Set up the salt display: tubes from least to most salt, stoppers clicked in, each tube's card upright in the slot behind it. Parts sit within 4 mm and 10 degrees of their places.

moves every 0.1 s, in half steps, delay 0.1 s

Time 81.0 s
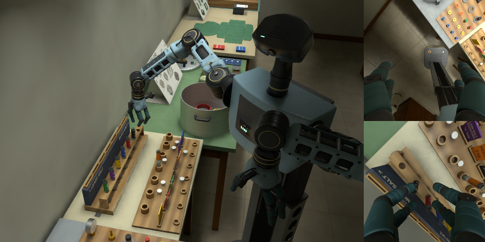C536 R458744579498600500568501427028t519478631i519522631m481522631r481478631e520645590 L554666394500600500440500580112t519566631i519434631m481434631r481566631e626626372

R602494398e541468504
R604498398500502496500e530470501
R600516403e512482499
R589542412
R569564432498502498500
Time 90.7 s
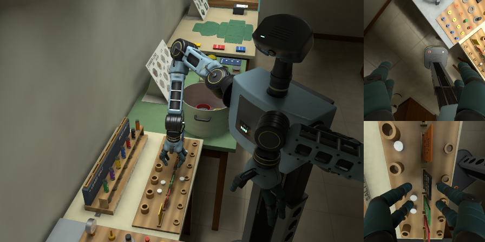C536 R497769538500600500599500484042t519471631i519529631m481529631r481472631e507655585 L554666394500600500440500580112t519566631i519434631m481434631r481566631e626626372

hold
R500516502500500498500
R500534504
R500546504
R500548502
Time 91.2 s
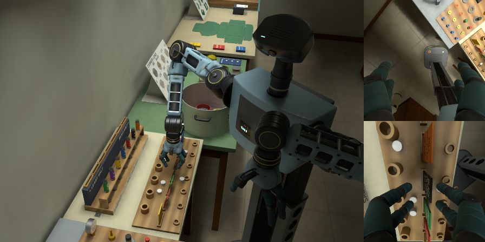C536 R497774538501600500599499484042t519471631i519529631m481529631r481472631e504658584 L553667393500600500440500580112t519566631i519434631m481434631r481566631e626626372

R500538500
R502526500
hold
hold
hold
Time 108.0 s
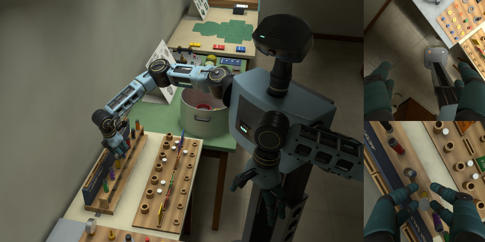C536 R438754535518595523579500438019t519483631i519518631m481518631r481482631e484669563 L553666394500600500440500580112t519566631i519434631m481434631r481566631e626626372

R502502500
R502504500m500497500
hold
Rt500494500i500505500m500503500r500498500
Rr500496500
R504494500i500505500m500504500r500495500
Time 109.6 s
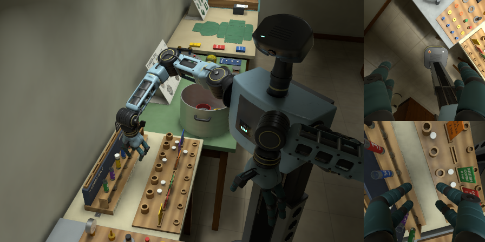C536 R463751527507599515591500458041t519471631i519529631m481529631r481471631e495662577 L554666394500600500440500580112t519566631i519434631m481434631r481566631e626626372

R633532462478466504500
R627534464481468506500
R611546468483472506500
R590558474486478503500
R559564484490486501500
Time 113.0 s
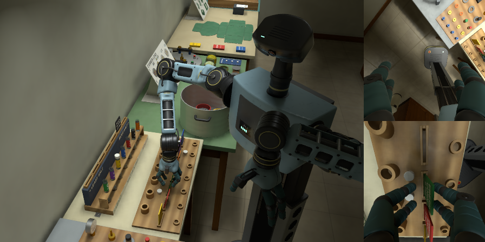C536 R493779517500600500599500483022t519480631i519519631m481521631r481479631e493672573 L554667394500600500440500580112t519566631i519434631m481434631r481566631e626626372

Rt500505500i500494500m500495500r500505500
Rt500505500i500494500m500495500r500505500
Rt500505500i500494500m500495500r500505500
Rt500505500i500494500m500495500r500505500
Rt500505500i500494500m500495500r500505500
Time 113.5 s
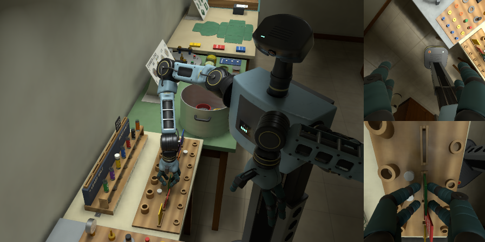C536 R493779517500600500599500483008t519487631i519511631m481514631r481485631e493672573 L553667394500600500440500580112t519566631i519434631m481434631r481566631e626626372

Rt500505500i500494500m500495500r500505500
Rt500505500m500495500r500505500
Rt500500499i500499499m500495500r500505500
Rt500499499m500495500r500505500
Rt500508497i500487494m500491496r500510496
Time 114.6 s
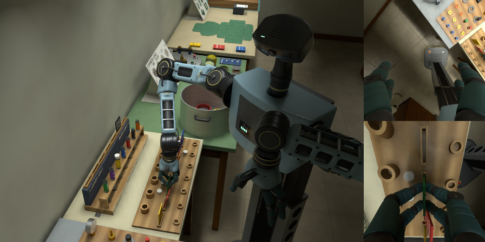C536 R493779517500600500599500483000t519493630i519506631m481506630r481493630e493672573 L554667394500600500440500580112t519566631i519434631m481434631r481566631e626626372

R502480502
R500458500
R492426499
R477404496
R453396489
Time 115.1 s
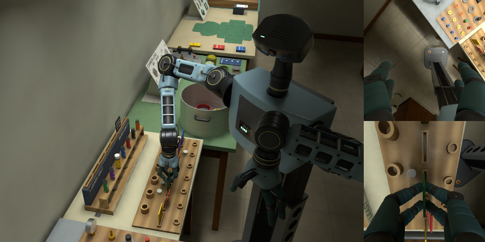C536 R492769517500600500599500483000t519493630i519506631m481506630r481493630e495666576 L553667394500600500440500580112t519566631i519434631m481434631r481566631e626626372

R428404484
R403422478
R387438476
R378450473500500498500
R376454473
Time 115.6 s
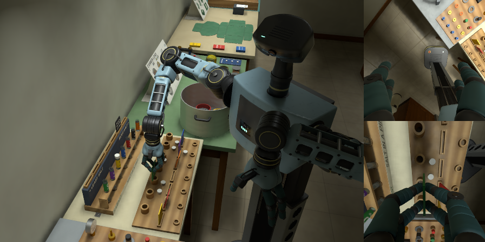C536 R474754513500600500599500483000t519493630i519506631m481506630r481493630e496662578 L554667393500600500440500580112t519566631i519434631m481434631r481566631e626626372

R376456471
R376456473e459514454
R378456473
R376454473
R376456473
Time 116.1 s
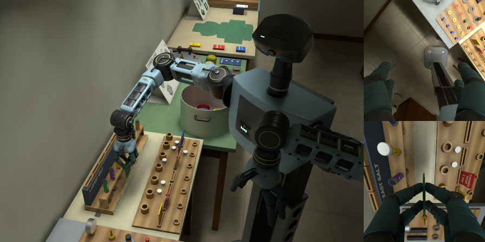C536 R448745508502600500599498483000t519493630i519506631m481506630r481493630e488665569 L553666394500600500440500580112t519566631i519434631m481434631r481566631e626626372

R376456473
R376458473
R378464473
R389492476
R403524478
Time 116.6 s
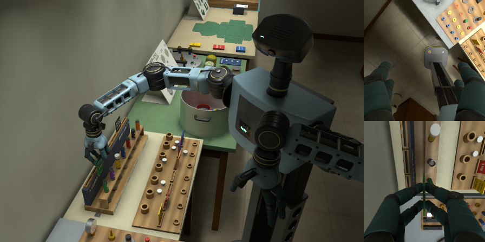C536 R419737502502600499599498484000t519493630i519506631m481506630r481493630e477669549 L553666394500600500440500580112t519566631i519434631m481434631r481566631e626626373

R434550485
R465556494
R490542501
hold
Ri500453450m500457456r500544456
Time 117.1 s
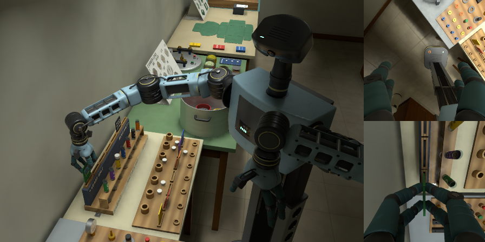C536 R410745500502600500599498483000t519493630i519506631m481506630r481493630e475673537 L553667393500600500440500580112t519566631i519434631m481434631r481566631e626626373

hold
R502500500
hold
hold
R504502500500504500500
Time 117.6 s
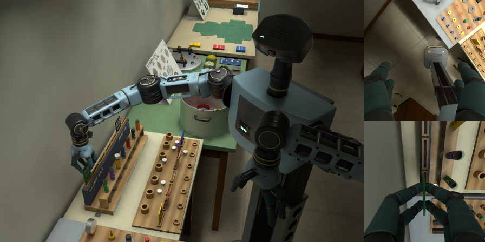C536 R410746500501600500599499483000t519493630i519506631m481506630r481493630e475673536 L553667393500600500440500580112t519566631i519434631m481434631r481566631e626626372

R506504497500506500500
R506508497
R504508500
R504512500
R504516502
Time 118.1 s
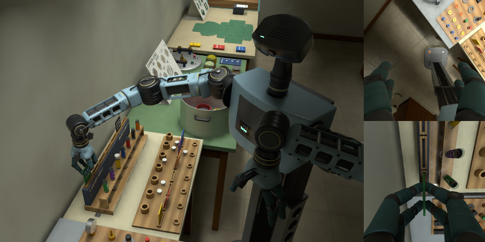C536 R410747499501600500598499481000t519493630i519506631m481506630r481493630e475674536 L553666394500600500440500580112t519566631i519434631m481434631r481566631e626626373

hold
hold
R502500500500500500500
hold
hold
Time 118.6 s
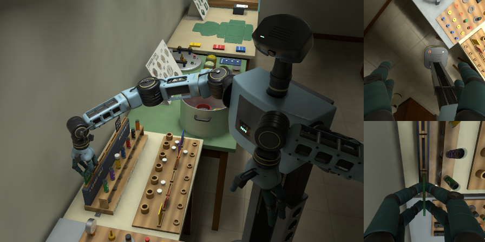C536 R410750499501600500598499481000t519493630i519506631m481506630r481493630e475675535 L553666394500600500440500580112t519566631i519434631m481434631r481566631e626626373

hold
R502504502t500530479i500456458m500461466r500540466
R502512502t500525484i500461467m500466474r500534474
Rt500520488i500467476m500473482r500527482
Rt500514493i500477486m500482490r500518490
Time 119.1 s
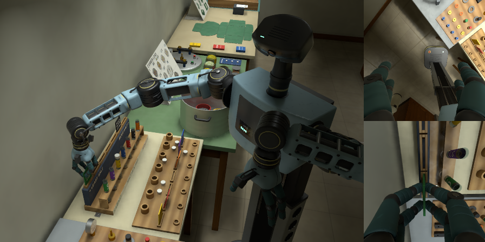C536 R410751499501600500598499481000t519493630i519506631m481506630r481493631e475675534 L553667394500600500440500580112t519566631i519434631m481434631r481566631e626626373

Rt500505498i500491496m500494497r500507497
Rt500499500i500501500m500501500r500499500
Rt500497500i500503500m500503500r500497500
hold
hold
hold
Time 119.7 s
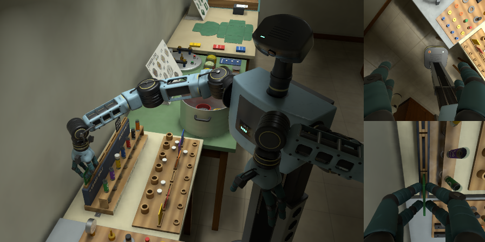C536 R410751499501600500598499481003t519490630i519509632m481509631r481490631e475676534 L554667393500600500440500580112t519566631i519434631m481434631r481566631e626626372

Ri500503500m500501500r500499500
Rm500502500
Rt500499500r500499500
Rt500493500i500506499m500507500r500494500
Ri500506499r500493500
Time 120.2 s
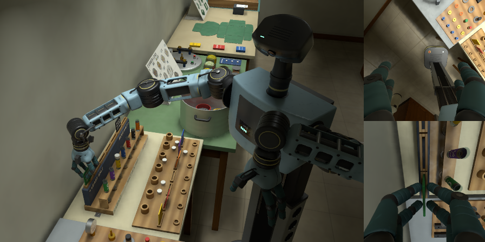C536 R410751499501600500598499481007t519489630i519512631m481511631r481488631e475676534 L554666394500600500440500580112t519566631i519434631m481434631r481566631e626626373

R504496500t500495501i500505500m500506500
Rr500497500
R502494502t500494500i500507500m500507500r500494500
R502476502i500506500
R506454501
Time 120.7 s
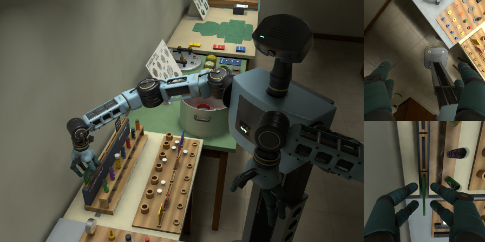C536 R410750499501600500598499481026t519479631i519521631m481521631r481479631e475675534 L553667394500600500440500580112t519566631i519434631m481434631r481566631e626626373

R521430506t500498500
R539420512500502500500
R550444517504516496500
R558476520505530493500
R571510523507542491500
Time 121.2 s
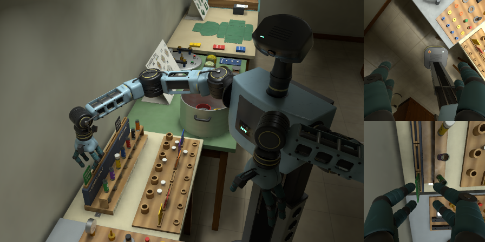C536 R417739502502600501596499474030t519477631i519523631m481523631r481477631e477670546 L554666394500600500440500580112t519566631i519434631m481434631r481566631e626626373

R583530527507546491500
R596538532507546489500
R602542535507546489500
R604542535507546489500
R604542535509546489500
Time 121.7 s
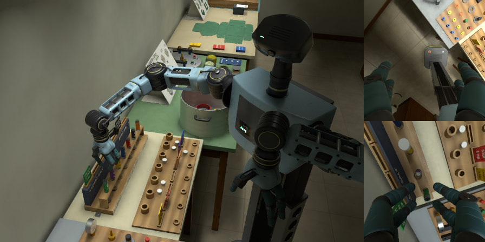C536 R434745507508600505584496446030t519477631i519523631m481523631r481477631e481670556 L553667394500600500440500580112t519566631i519434631m481434631r481566631e626626372

R602544533509546489500
R602544533509546489500
R602544533507546491500
R602542535507546491500
R602542535507546491500
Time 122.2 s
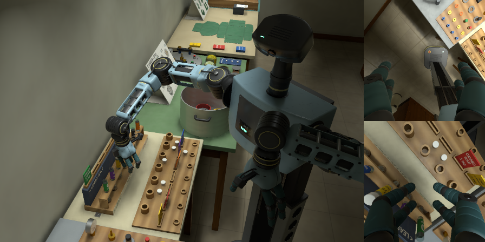C536 R455754514516598506562495421030t519477631i519523631m481523631r481477631e486669566 L553667393500600500440500580112t519566631i519434631m481434631r481566631e626626372

R602542535509546489500
R602542535509546489500
R600542533507546489500
R594540530507546491500
R586540529507544491500
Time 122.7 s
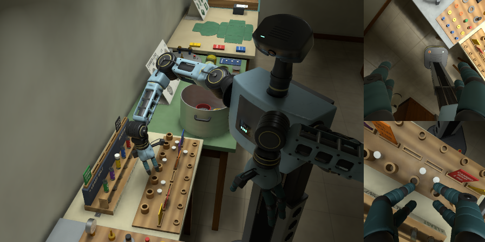C536 R478764521525597505529497404030t519477631i519523631m481523631r481477631e493666574 L553667394500600500440500580112t519566631i519434631m481434631r481566631e626626372

R573548526507536493500
R561560522506526495500
R542566514
R525562507500506498500
R511542505
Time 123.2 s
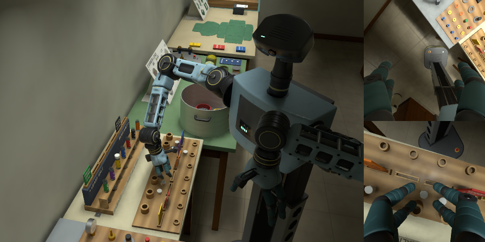C536 R490776525529595503511500401030t519477631i519523631m481523631r481477631e493670574 L554666394500600500440500580112t519566631i519434631m481434631r481566631e626626372

R506522503
hold
hold
hold
hold
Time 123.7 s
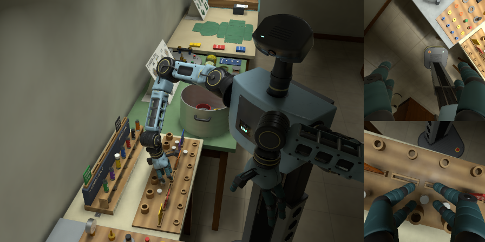C536 R490779525530595503511500401030t519477631i519523631m481523631r481477631e493671573 L554666394500600500440500580112t519566631i519434631m481434631r481566631e626626372

R500512500e491504489
R500528500
R498538500
R500540500
R502532500
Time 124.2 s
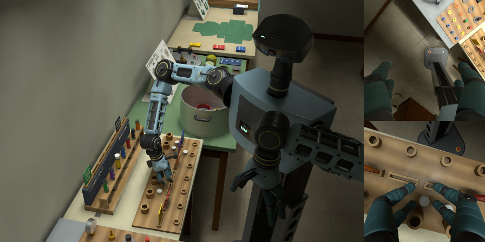C536 R490784525530595503511500401030t519477631i519523631m481523631r481477631e491673571 L553667394500600500440500580112t519566631i519434631m481434631r481566631e626626372

R502522500t500504500i500495500m500496500r500505500
R502512502
Rt500504500m500496500
R502502502t500501500
R502496500t500504499i500493498m500493498r500507498
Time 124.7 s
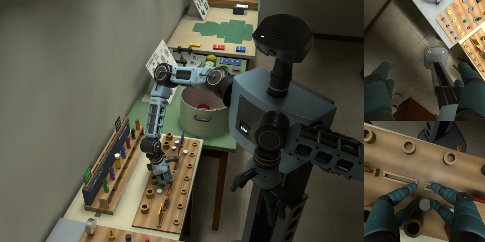C536 R490788525530595503511500401021t519481631i519519631m481520631r481481631e490675569 L554666394500600500440500580112t519566631i519434631m481434631r481566631e626626372

R500478500t500501500i500498500m500498500r500502500
R494454499t500504499i500494498m500494498r500507498
R475426495t500506498i500491497m500489497r500511496
R453408489t500499501i500503501m500499501r500499500
R426404484m500499501
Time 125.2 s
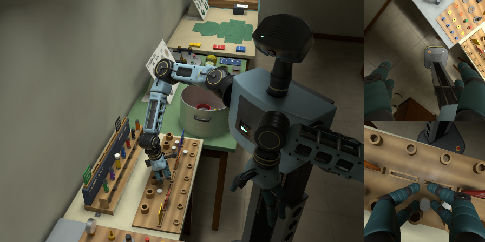C536 R486778525529596503511500401008t519486629i519511629m481518631r481483631e492670572 L554667394500600500440500580112t519566631i519434631m481434631r481566631e626626373

R405410480
R395416477
R389418476
R389418474m500498499r500501500
R391418474
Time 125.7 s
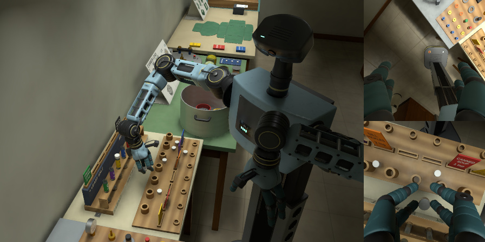C536 R464760520530595503511500401019t519482631i519518631m481518632r481481631e489668570 L553667394500600500440500580112t519566631i519434631m481434631r481566631e626626372

R391418474r500502500
R391422476
R391438476
R397460477
R428498484r500503500
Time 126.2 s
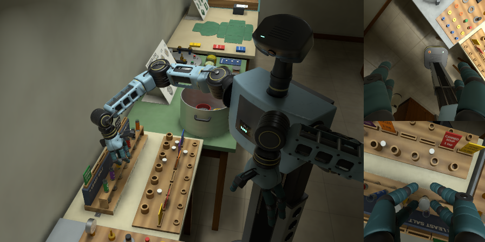C536 R443746516530595503511499401019t519482631i519518631m481518631r481481631e484669562 L553666394500600500440500580112t519566631i519434631m481434631r481566631e626626373

R461528490
R488534497r500503499
Rm500498499
hold
hold
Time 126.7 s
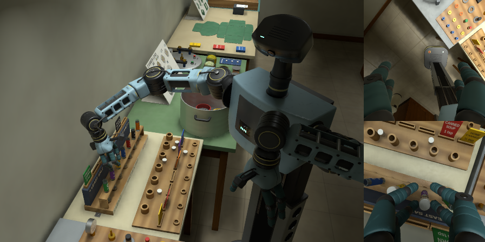C536 R436750514530595503511500401019t519482631i519518631m481519631r481482631e480673553 L554666394500600500440500580112t519566631i519434631m481434631r481566631e626626373

Rm500497499
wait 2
Rr500503499
hold
R504498500
R504498500
